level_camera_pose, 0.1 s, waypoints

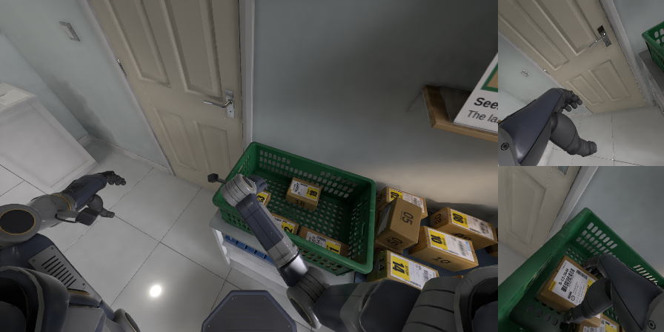R 5 621 374, 0 100 0, 42 0 91, 89, tips 15 -5 124, 21 99 126, 4 99 126, -13 99 122, -28 96 107. L -386 470 274, 0 97 24, 1 24 -97, 79, tips 15 0 124, 21 -94 125, 4 -94 125, -13 -94 122, -28 -95 107. Base. Head 0 50. Camera 749, 0 77 64, 100 0 0
R501655343500600500542500591089t500500500i500500500m500500500r500500500l500500500 L403617318500597524501524403079t500500500i500500500m500500500r500500500l500500500 B500500500 E500500

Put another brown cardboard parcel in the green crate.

R499658345500600500542500591075t500527502i499485502m500493500r500496501l500500501 L403618318501597523501523403079m500501500l500499500 E501500
